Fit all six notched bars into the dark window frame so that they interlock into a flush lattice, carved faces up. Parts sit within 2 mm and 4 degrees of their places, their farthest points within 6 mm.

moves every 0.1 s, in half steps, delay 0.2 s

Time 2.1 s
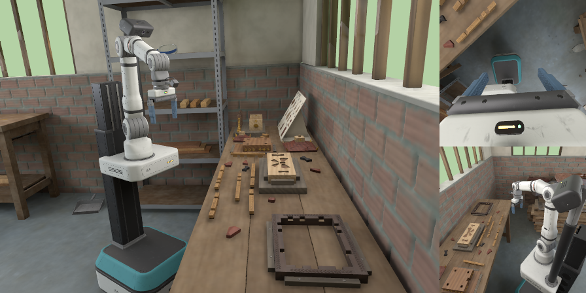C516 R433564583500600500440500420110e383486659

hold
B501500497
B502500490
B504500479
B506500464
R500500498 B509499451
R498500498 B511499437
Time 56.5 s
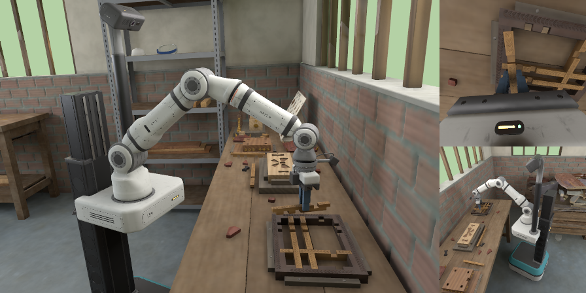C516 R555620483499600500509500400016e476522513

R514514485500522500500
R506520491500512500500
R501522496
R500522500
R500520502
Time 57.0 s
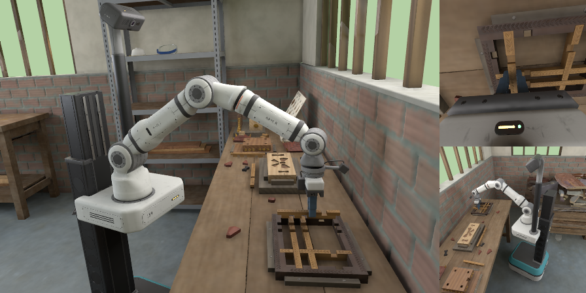C516 R559624478500600500488500401016e480529510

hold
R500504500
hold
hold
hold
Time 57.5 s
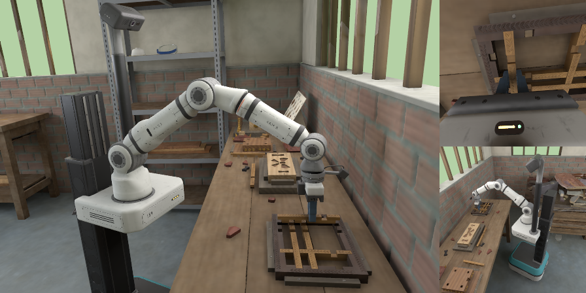C516 R559627478500600500488500401016e481530509

R498506500
R498516502
R500522502
R500520502
R500518500
R500522500
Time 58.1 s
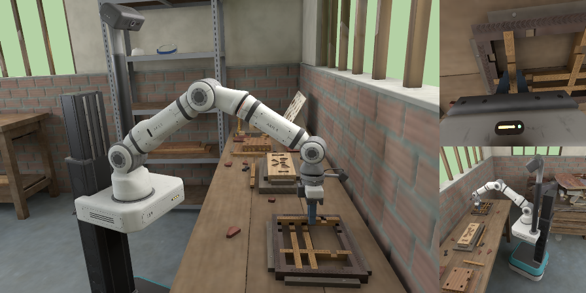C516 R559629478500600500488500401016e481531509

R502520500
hold
R500506502
R499506506
R496506503
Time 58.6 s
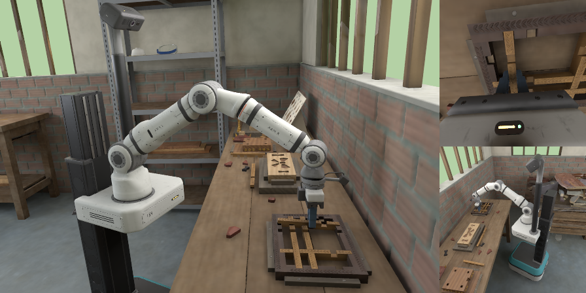C516 R559632478499600500488500401016e482533509

R494508501
R495508497
R499508494
R501510496
R504514499
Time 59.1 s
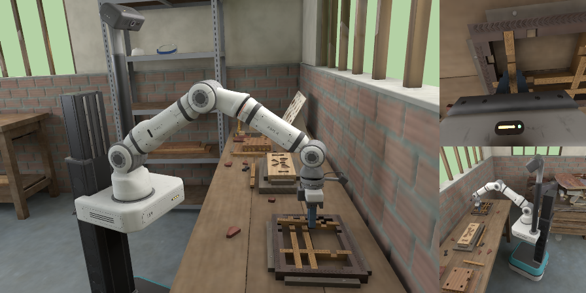C516 R559632478500600500488500401016e482532509

R504518501
R502524502500500500500
R500530502506500499500
R500536500510500498500
R498538500498500500500
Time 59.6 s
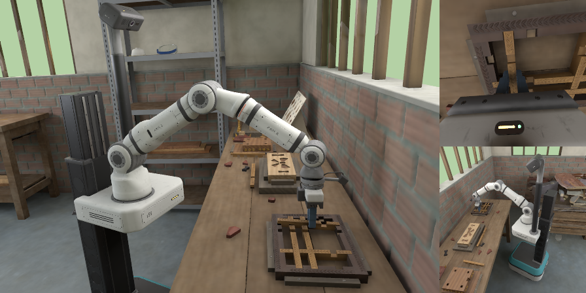C516 R559632478500600500488500401016e482533509

R498538500485500505500
R498536500491500504500
R498536500505500503500
R498534500509500503500
hold
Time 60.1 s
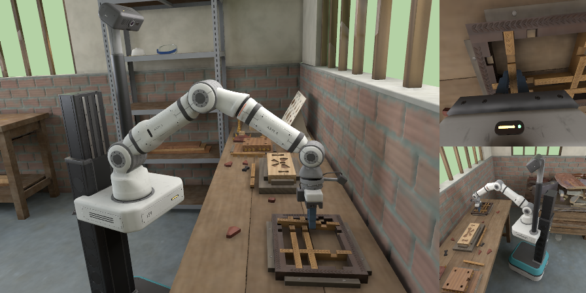C516 R559633478501600497488497401016e483533509

hold
R498512500
R496500503
hold
hold
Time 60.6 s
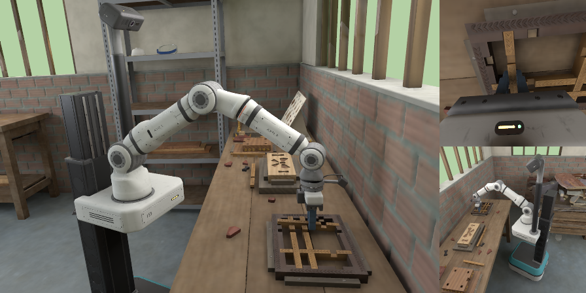C516 R559634478501600500488500401016e482533509

R500502500
R500502502
R501504504
R497504507
R495504505
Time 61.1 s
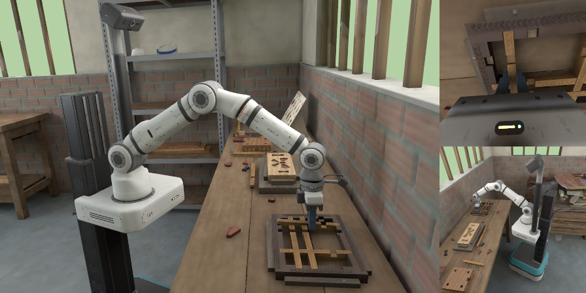C516 R559634478501600500488500401016e482533509

R492506501
R494506499
R497506496
R500508498
R502510500
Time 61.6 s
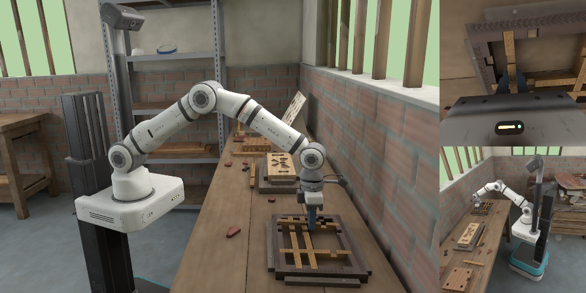C516 R559634478500600500488500401016e482533509

R500516500
R498520500
R496524501508500501500
R496526501510500500500
R496528501498500502500
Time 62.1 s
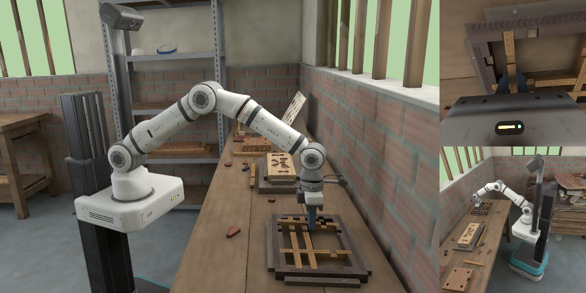C516 R559634479501600500488500401016e483533509

R496530501485500505500
R496534501491500504500
R496536501502500502500
R496536501509500503500
R496536501505500503500
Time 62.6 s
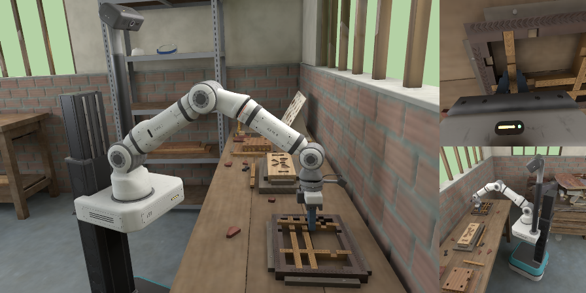C516 R559634478501600498488498401016e483533509

hold
R496534501
R496532501
R496518501
R496504501501500504515
R496500501
hold
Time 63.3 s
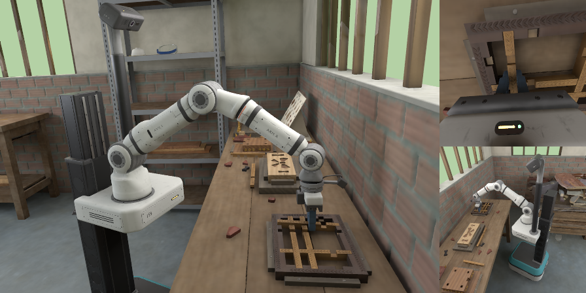C516 R559635479501600500488500401016e482533509

hold
hold
hold
R500498500
R500494500
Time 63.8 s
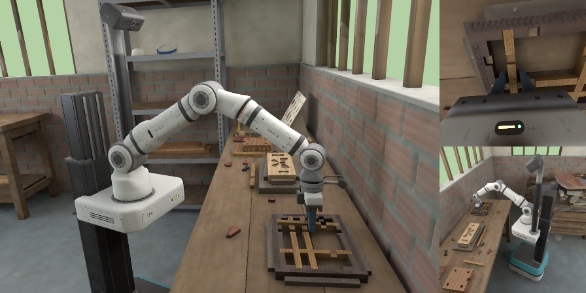C516 R559635479500600500488500401031e482533509

R500486500
R500470500
R496460501
R484462503
R468474504500500500470
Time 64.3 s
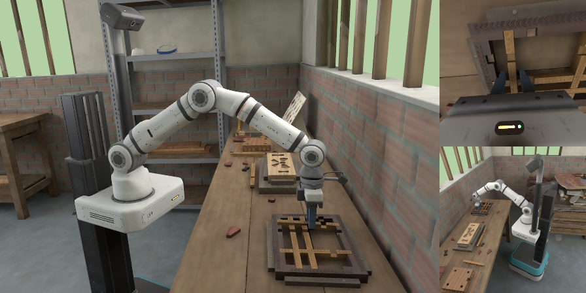C516 R558629479500600500488500401031e481530509

R450486505
R440494507
R446498506
R460500503
R476502502
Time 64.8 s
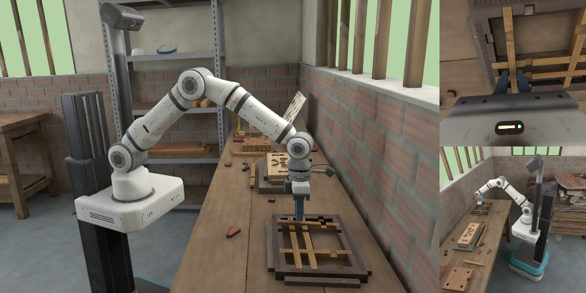C516 R547625480500600500488500401012e473520511

R490502502
R498506500
R500510500
R500514500
R500516500
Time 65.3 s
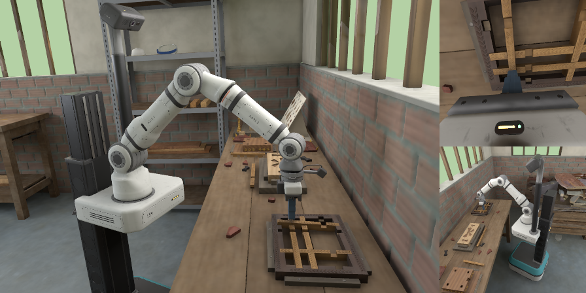C516 R544626480500600500488500401000e472519511

R503524504
R505528505
R507530503
R508534499
R506536497
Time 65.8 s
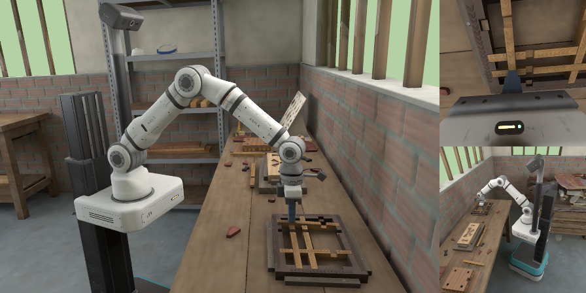C516 R544629480500600499488499401000e473520511

R503538495
R500540498
R496526503
R499528504
R501530506
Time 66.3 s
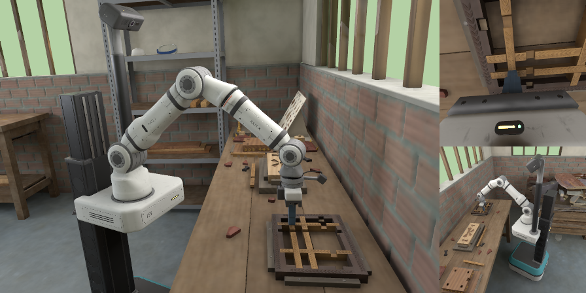C516 R544631480500600500488500401000e474521510

R503532504
R504534499
R500534500
R498536502
hold
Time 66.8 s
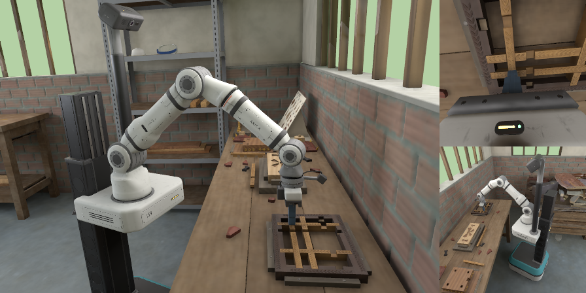C516 R544631480500600500488500401000e474521510

hold
R498518502
R498502502502500500523
R498494500
R498484502500500500500
R499464506500498500500
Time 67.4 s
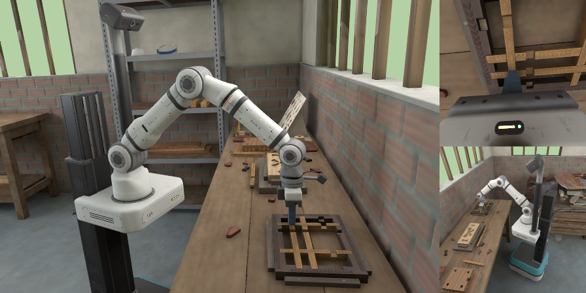C516 R544631480500600500488500401002e473521510

R499448514500492500500
R494438534500480500500
R490442557500470500500
R486458580500466500500
R483476595500462500500
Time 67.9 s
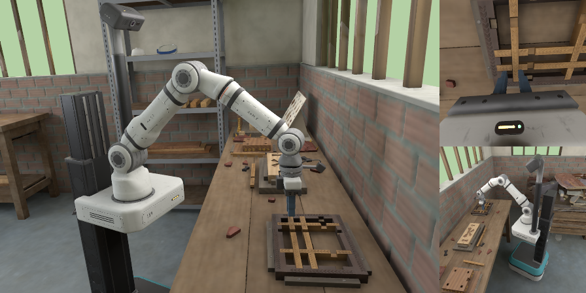C516 R543621483500600500495500400023e469516513

R482490601500462500500
R482496603500462500500
R482500603500462502500
R482500605500462502500
R482500603502462500500
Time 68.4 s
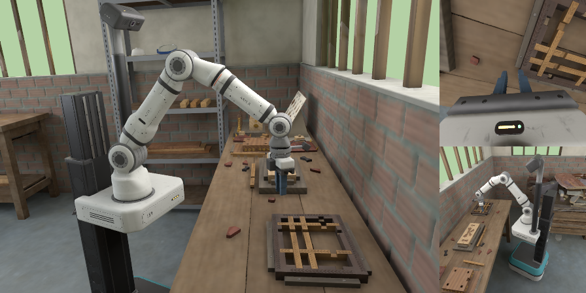C516 R539615507500600500527499404023e463507526

R482500603502462500500
R482500603500462500500
R482500603500462500500
R482498603502460500500
R482500603502462500500
